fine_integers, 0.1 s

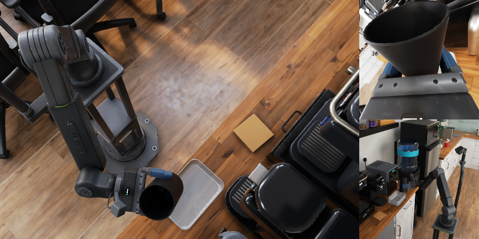R 491 -123 161, 81 58 -8, 51 -77 -39, 79. Camera 585 -171 966, -23 25 -94, 74 67 0
49133,-12332,16120,-19127,-2125,-15489,7928

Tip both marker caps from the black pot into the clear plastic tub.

49345,-9066,16511,-18898,-168,-15081,6932
